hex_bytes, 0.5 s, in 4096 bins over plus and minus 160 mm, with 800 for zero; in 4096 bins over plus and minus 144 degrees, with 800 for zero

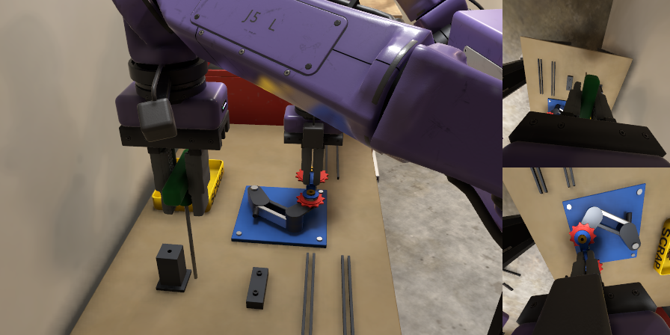R 93 427 682, 0 100 0, -99 0 14, 7. L -78 275 398, 0 100 0, -99 0 15, 21. Base. Camera 506, -2 51 86, 100 3 0

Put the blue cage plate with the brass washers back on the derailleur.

8017FE807800800800B9D800800800800800800FFF800800800
